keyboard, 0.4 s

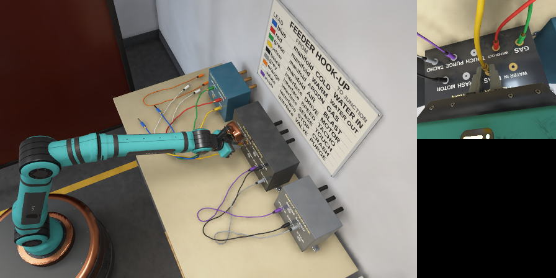R 153 1228 736, 69 65 32, -42 0 91, 13. Camera 1352, 2 85 53, 100 -3 0

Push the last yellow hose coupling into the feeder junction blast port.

> d8 w4 x13
